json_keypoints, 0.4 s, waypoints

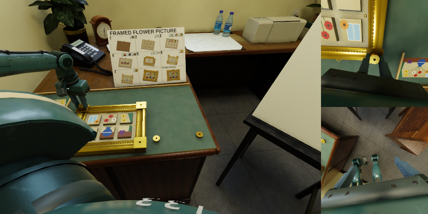R 373 -185 1047, 0 0 -100, 0 -100 0, 110. L 284 632 817, 0 0 -100, -52 86 0, 25. Base. Head 37 43. Camera 95 50 1274, 58 44 -68, 61 -80 0
{"right": {"points": [373.3, -184.8, 1167.0, 373.2, -119.8, 1047.1, 373.2, -249.8, 1047.0]}, "left": {"points": [283.9, 631.8, 937.4, 272.0, 651.1, 817.4, 295.4, 612.5, 817.4]}, "base": [0.0, 0.0, 0.000], "head": [0.650, 0.750]}

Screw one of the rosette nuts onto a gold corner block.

{"right": {"points": [373.3, -184.7, 1167.0, 373.2, -119.7, 1047.0, 373.2, -249.7, 1047.0]}, "left": {"points": [283.6, 630.5, 937.4, 264.1, 653.3, 817.4, 302.9, 607.5, 817.4]}, "base": [0.2, 0.1, 0.000], "head": [0.648, 0.750]}
